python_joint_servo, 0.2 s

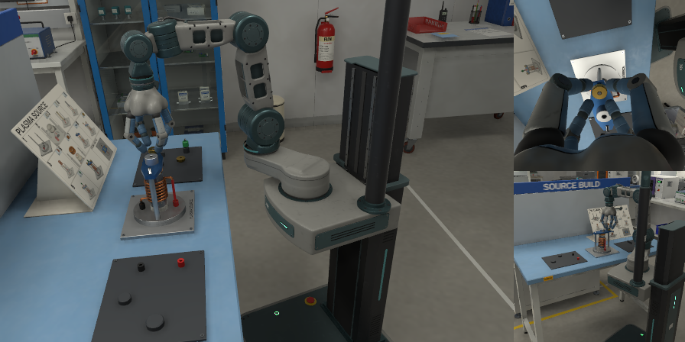R joints 65 -63 -1 99 -1 82 -109, 452 -156 1074, 0 0 -100, -31 95 0, 38, tips 0 -28 158, 28 0 157, 0 28 157, -28 0 158. Torso joints 568. Base. Camera 601 934 1552, -34 -81 -47, -92 40 -3
arm.servo_j([1.128, -1.106, -0.011, 1.730, -0.009, 1.427, -1.900])
arm.gripper.move(0.038)
arm.move_thumb(0.000, -0.028, 0.158)
arm.move_index(0.028, 0.000, 0.157)
arm.move_middle(0.000, 0.028, 0.157)
arm.move_ring(-0.028, 0.000, 0.158)
torso.move(0.568)
base.move(0.000, 0.000, 0.000)

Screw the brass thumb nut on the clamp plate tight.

arm.servo_j([1.156, -1.145, 0.002, 1.742, 0.005, 1.397, -2.358])
arm.gripper.move(0.036)
arm.move_thumb(0.000, -0.026, 0.158)
arm.move_index(0.026, 0.000, 0.157)
arm.move_middle(0.000, 0.026, 0.157)
arm.move_ring(-0.026, 0.000, 0.158)
